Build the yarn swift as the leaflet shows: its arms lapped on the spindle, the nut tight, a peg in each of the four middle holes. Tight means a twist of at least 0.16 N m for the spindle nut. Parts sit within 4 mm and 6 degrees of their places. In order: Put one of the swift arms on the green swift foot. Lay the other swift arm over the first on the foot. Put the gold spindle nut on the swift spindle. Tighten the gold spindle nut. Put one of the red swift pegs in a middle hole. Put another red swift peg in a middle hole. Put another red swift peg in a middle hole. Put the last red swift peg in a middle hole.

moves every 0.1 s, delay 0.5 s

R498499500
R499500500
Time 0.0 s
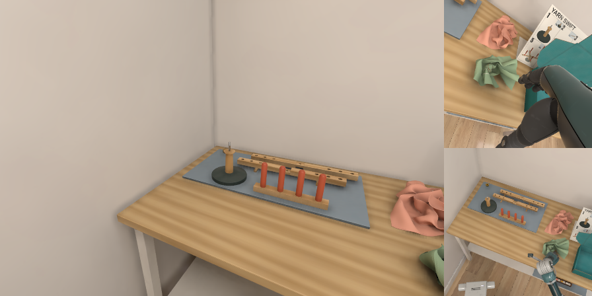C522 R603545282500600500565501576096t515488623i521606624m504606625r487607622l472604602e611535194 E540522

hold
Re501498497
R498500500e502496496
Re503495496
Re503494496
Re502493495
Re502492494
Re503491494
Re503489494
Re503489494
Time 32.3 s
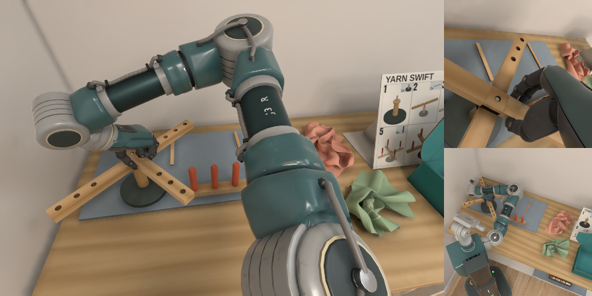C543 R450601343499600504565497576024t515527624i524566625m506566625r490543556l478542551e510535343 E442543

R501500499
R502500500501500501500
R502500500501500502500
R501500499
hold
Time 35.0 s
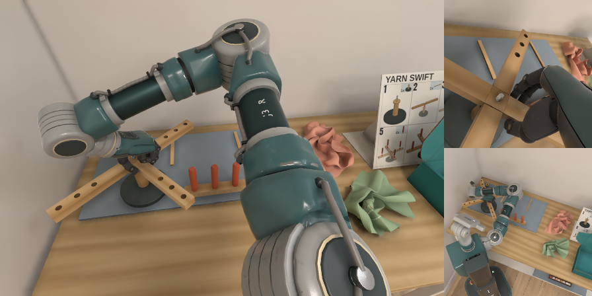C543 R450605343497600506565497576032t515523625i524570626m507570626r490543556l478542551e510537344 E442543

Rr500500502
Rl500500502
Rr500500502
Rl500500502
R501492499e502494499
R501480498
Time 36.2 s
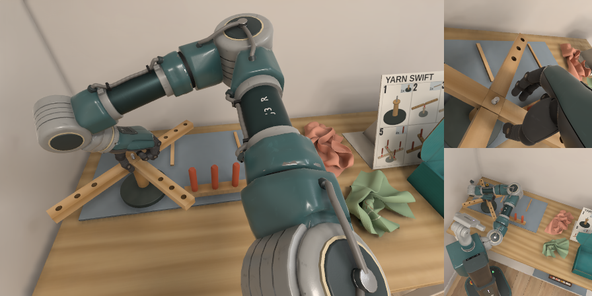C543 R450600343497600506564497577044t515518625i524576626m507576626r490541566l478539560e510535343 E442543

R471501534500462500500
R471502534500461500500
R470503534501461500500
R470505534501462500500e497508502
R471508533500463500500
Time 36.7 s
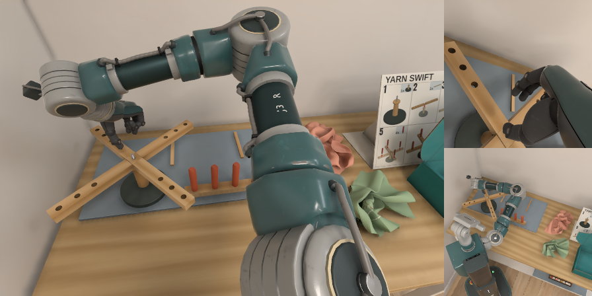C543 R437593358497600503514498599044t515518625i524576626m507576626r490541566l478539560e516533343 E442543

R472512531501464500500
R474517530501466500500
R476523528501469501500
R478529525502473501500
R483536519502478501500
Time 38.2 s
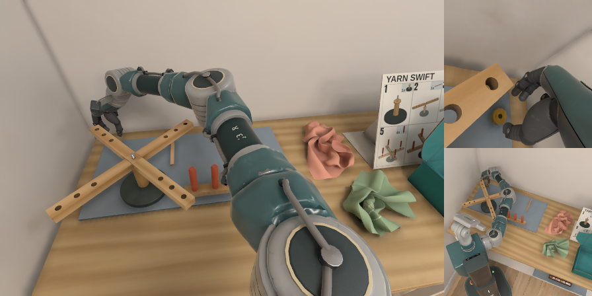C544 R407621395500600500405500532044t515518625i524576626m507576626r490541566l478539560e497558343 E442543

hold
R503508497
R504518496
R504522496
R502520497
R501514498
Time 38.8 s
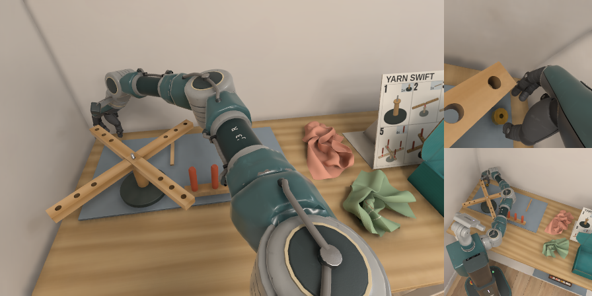C544 R406621395500600500405500532044t515518625i524576626m507576626r490541566l478539560e497558343 E442543

R501509498
R500503498
hold
hold
hold
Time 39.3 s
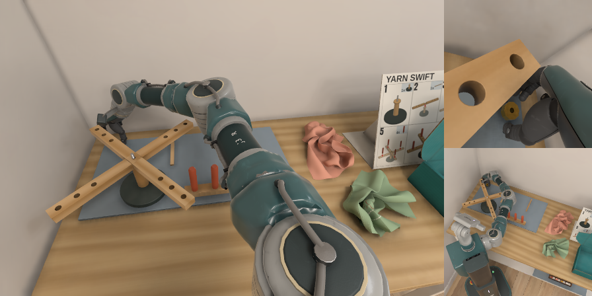C544 R408631394500600500405500532044t515518625i524576626m507576626r490541566l478539560e497563343 E442543

hold
hold
R502498498
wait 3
Rt500504500i500496500m500496500
Rt500509500i500491500m500490500
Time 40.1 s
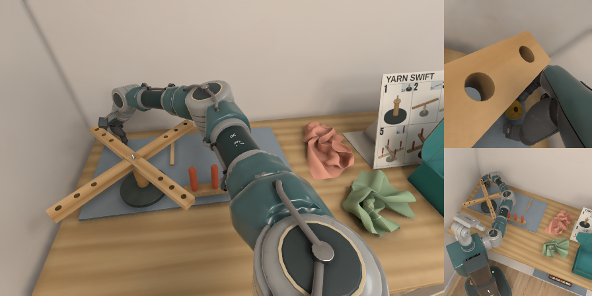C544 R408632394500600500405500532044t515518625i524576626m507576626r490541566l478539560e497564343 E442543

Rt500513500i500487500m500487500
Rt500513500i500487500m500487500
Rt500511499i499493499m500499499
Rt501505498i499498499m500497498r500500499l501500499
Rt502511496i498496498m499494496r500500497l501500498
Rt502516495i498492497m499490496l501500497
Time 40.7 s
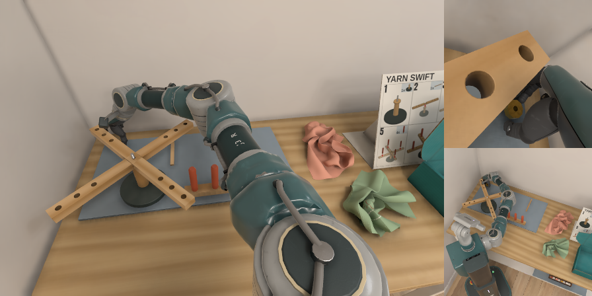C544 R408632394500600500405500532027t515525625i524568626m507567626r490541566l478539560e497564343 E442543

Rr500500497
Rt501516495i499491497m500491497r500500497l501500497
Rr500500497
Rt501517495r500500497l501501498
Ri499492498r500500497l500500498
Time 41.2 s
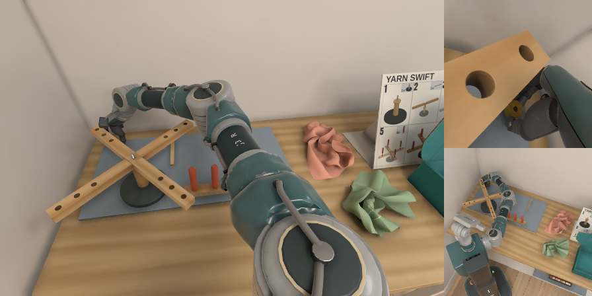C544 R408632394500600500405500532023t515527625i524565626m506565625r490541565l479539558e497564343 E442543

R500496498
R500485498r500501497l500500498
R501471498
R502457497500499500500e506480502
R504448495500497500500t500516495r500501498l500501499e507475502
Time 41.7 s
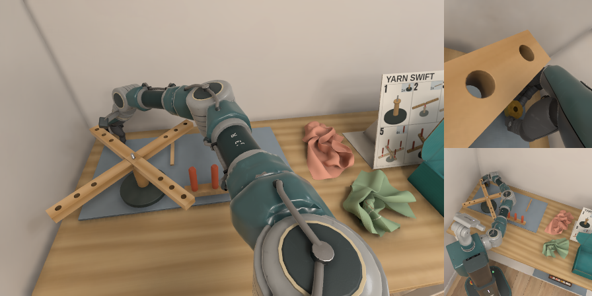C544 R408632394500600500405500532022t515528624i524564625m506565625r490541560l479540555e497564343 E442543

R506444491500495500500e511475502
R508444488500492500500e511479502
R512447483500488500500e514482502
R515451479500485500500r499501499l500501499
R518460476500483500500
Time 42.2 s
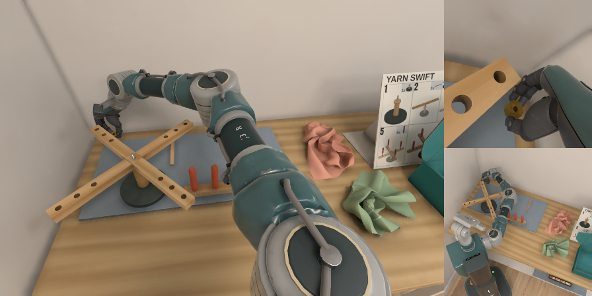C544 R408619394500600500405500531022t515528624i524564625m506565625r490541557l479540552e499558344 E442543

R519470474500482499500
R520479473500481499500
R520485473499480500500
R520491474499480500500
R519496474500481499500e514500500
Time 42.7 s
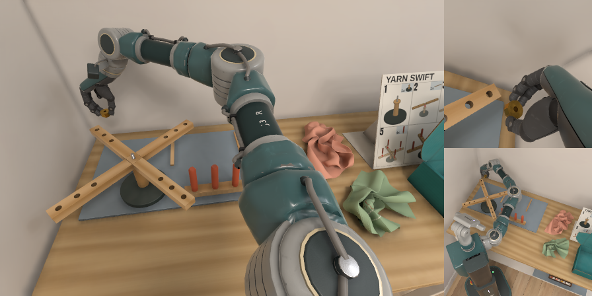C544 R414592386500600501401500512022t515528624i524564625m506565625r490542556l478541551e508547345 E442543

R519498473500481499500
R520499473499481500500
R520500474499481500500
R520501474499481500500
R519502474500480499500
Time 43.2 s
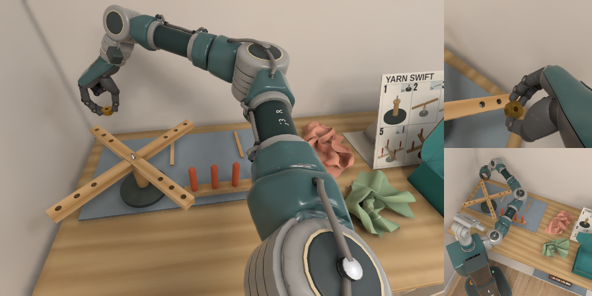C544 R425583372500600501404500474022t515528624i524564625m506565625r490543555l478541551e520546346 E442543

R519503474500481499500
R518504475500482500500
R518506477499483500500
R513508482499487499500e506500499
R508509488500492499500e505500499
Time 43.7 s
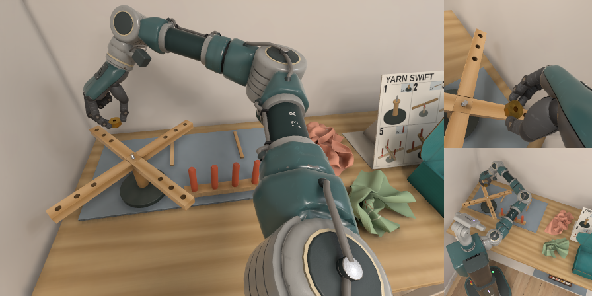C543 R434584360500600500417500445022t515528624i524564625m506565625r490543555l478541551e526547346 E442543

R504508494500496500500
R502506497
R500503498
hold
hold
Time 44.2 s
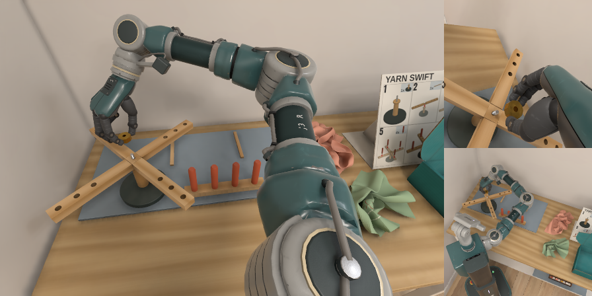C543 R442587349500600500436500423022t515528624i524564625m506565625r490543555l478541551e531549346 E442543

hold
R501505499
R501511499
R501513498
R500511498499500500500
R500509498
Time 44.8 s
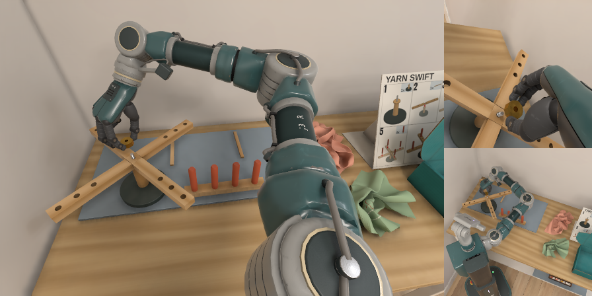C543 R443589348500600500438500422022t515528624i524564625m506565625r490543555l478541551e531550346 E442543

R500507499
R501506498
R501505499
hold
hold
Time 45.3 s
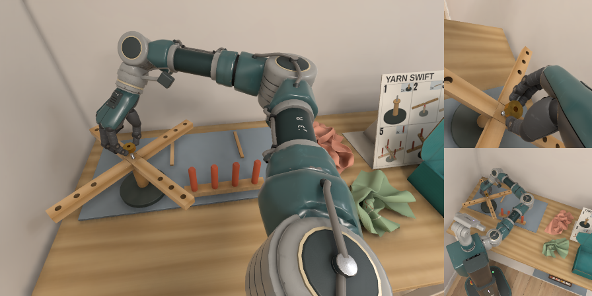C543 R443594348500600499438500422022t515528624i524564625m506565625r490543555l478541551e532551346 E442543

hold
hold
hold
R500499499
hold
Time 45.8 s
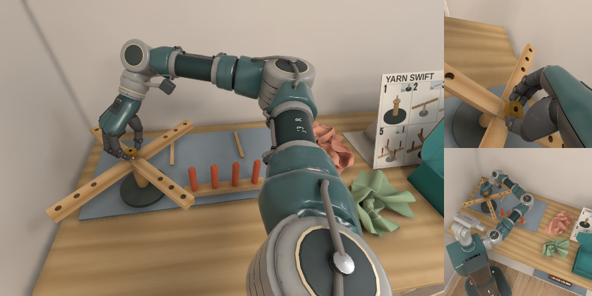C543 R443598348500600499438499422022t515528624i524564625m506565626r490543555l478541551e532552346 E442543

hold
R500502499501500501500t501516496i498491497
R500504498502501502500
R501503499501507502500
R500500500500516501500
R500501500500531500500
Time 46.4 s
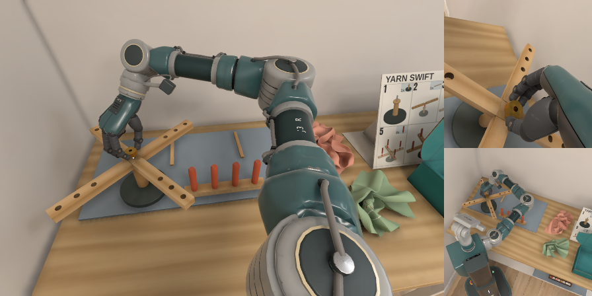C543 R443598348500600499438499422022t515528624i525564625m506565626r490543555l478541551e532552346 E442543

R501501500500544500500
R501500500500548500500
R500500500500547500500
R500501500500545500500e517498494
R501501499500543501500
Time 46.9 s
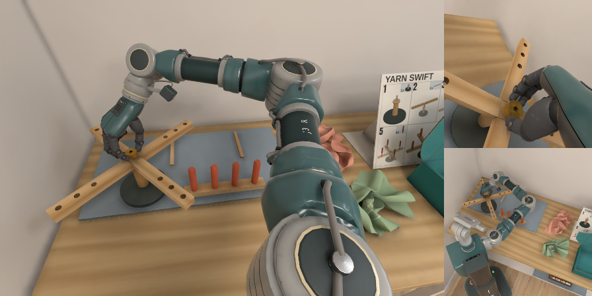C543 R443599348498600500426499433022t515528624i524564625m506565625r490543555l478541551e536553345 E442543

R501501499500543500500
R501501499500545500500
R501501499500547500500
R501501499500550499500e467490508
R501501499500553499500
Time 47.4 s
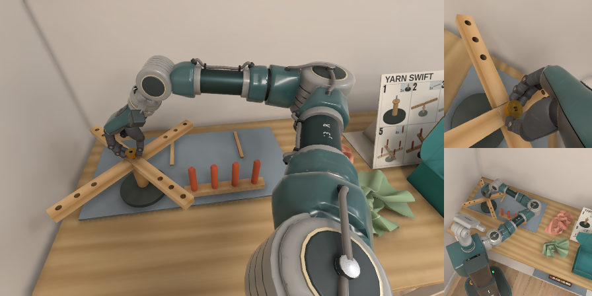C543 R443599349500600501401499510022t515528624i524565625m506565625r490543555l478541551e548554342 E442543

R501501499500554499500
R501502499500553499500
R501502499500553499500t499516496i498491498m500493498e449493502
R501502498500553499500e451487498
R501502498499553498500e453475493
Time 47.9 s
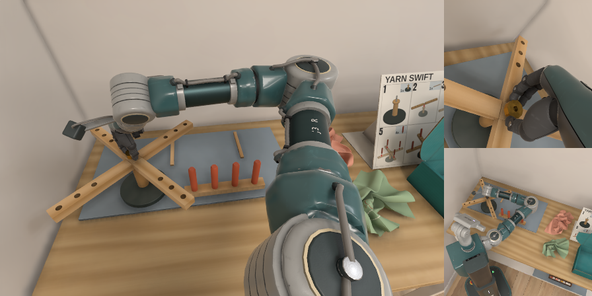C543 R443599349500600501443499582022t515528624i524565625m506565625r490543555l478541551e541552344 E442543

R501502498499554498500e456466488
R502502498499554499500e461465485
R502502497499552499500t502517496i498493498e467470484
R501501497499544499500e476482488
R501501498499532500500
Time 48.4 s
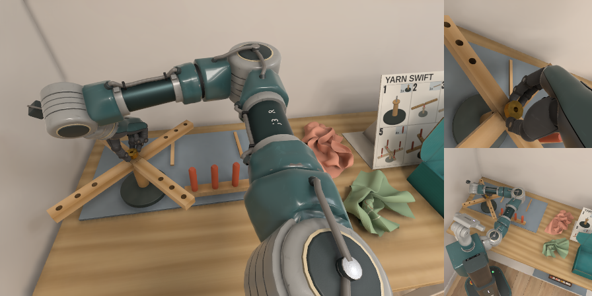C543 R443599349501600501535499594022t513527624i524564625m506564625r490543555l478541551e515546346 E442543

R501501497499518500500
R501501497499507500500t503517495
hold
hold
Rt501510498i499496499m500496499
